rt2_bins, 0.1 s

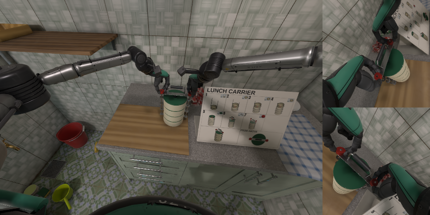R 567 -73 1138, 1 0 -100, 98 19 1, 15, tips 12 33 123, 24 65 125, 6 62 124, -10 41 57, -21 41 52. L 567 78 1142, -1 -1 -100, -73 68 0, 18, tips 15 -30 124, 23 -62 126, 6 -63 125, -11 -43 56, -22 -42 51. Base. Head 8 45. Camera 81 11 1506, 70 10 -71, 14 -99 0

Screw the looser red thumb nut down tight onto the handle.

0 128 128 128 128 128 112 253 129 128 129 128 128 128 128 128 128 128 128 128 128 128 128 128 128 128 128 128 128 248 128 128 128 128 128 128 128 128 128 128 128 128 128 128 128 128 128 128 128 128
